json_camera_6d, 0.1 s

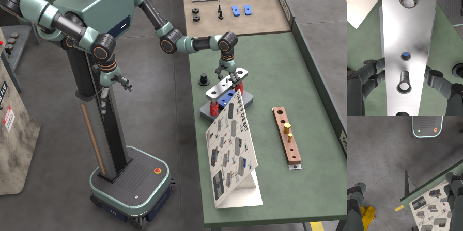R -216 -63 1515, 7 71 70, 54 -62 57, 126, tips 0 -75 146, 12 74 147, -12 74 147. L 257 -157 1948, 8 72 69, -71 -45 55, 53, tips 0 36 145, 12 -35 147, -12 -35 147. Base. Camera 2358, -7 -71 -70
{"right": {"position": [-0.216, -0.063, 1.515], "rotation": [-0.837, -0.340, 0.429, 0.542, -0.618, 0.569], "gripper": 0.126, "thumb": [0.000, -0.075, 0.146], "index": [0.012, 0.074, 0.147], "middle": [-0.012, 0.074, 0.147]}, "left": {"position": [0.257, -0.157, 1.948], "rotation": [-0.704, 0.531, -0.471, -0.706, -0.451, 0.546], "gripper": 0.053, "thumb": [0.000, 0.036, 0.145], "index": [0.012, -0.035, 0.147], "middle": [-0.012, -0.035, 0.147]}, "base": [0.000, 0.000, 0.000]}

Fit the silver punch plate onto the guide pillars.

{"right": {"position": [-0.218, -0.064, 1.516], "rotation": [-0.837, -0.339, 0.429, 0.542, -0.618, 0.569], "gripper": 0.126, "thumb": [0.000, -0.075, 0.146], "index": [0.012, 0.074, 0.147], "middle": [-0.012, 0.074, 0.147]}, "left": {"position": [0.255, -0.155, 1.952], "rotation": [-0.704, 0.530, -0.474, -0.706, -0.447, 0.549], "gripper": 0.039, "thumb": [0.000, 0.000, 0.132], "index": [0.012, -0.005, 0.138], "middle": [-0.012, -0.007, 0.138]}, "base": [0.000, 0.000, 0.000]}
